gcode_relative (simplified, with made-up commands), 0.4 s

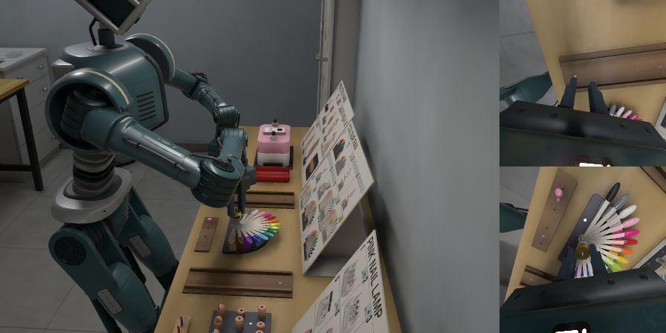R 334 8 81, 0 -1 -100, 72 70 0, 25. L 284 229 73, 0 1 -100, 94 -35 0, 23. Base. Camera 486 -1242 781, -8 91 -41, 100 8 -1

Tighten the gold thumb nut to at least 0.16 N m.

T1 G91 G1 X-0.6 Y0.0 Z-0.7 A0.0 B-0.1 C-12.4 S35.4
